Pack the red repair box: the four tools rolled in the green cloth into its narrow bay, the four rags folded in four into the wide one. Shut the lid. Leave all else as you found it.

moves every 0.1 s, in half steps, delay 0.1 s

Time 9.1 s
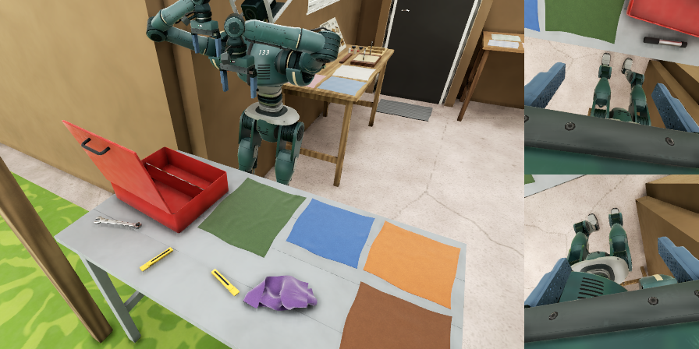C537 R439593588500600500416500554110e380573619 L477605506500600499416500554110e550568513

hold
E510506
E536520
E569538
E596553
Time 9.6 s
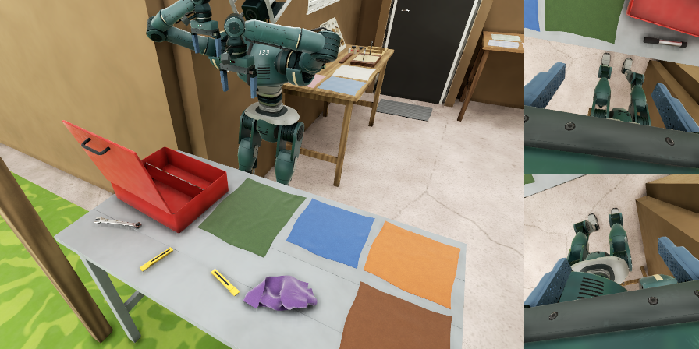C537 R439593588500600500416500554110e380573619 L477605506500600499416500554110e550568513

E607560
E598554
E569538
hold
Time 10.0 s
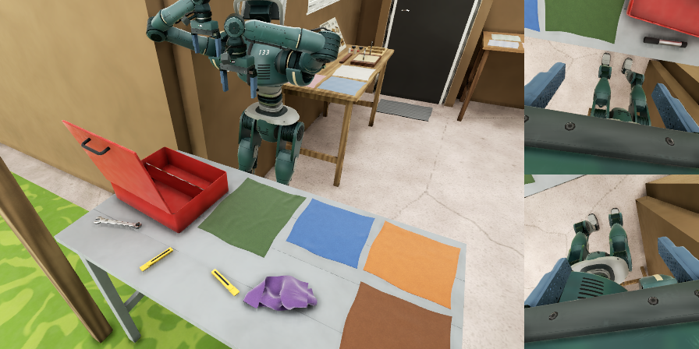C537 R439593588500600500416500554110e380573619 L477605506500600499416500554110e550568513

hold
hold
hold
hold
hold
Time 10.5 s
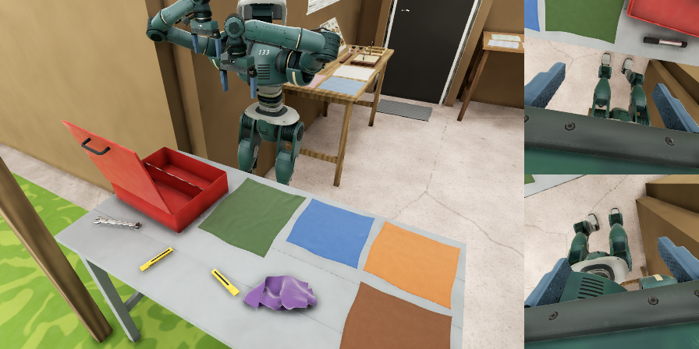C537 R439593588500600500416500554110e380573619 L477605506500600499416500554110e550568513

hold
E491500
E472500
E444500
E413500
E385500
